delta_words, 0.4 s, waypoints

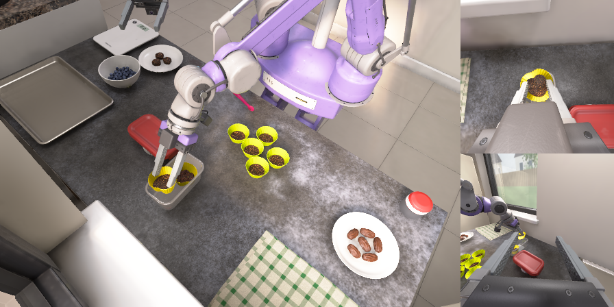R -209 427 706, -8 12 -99, -99 6 9, 80. L -122 607 359, -31 86 -41, -79 0 61, 39. Camera 1480, 5 81 58, 100 -7 0

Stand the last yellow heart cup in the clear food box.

R right 0 L down 4 away 5 tipaway 0 open 4
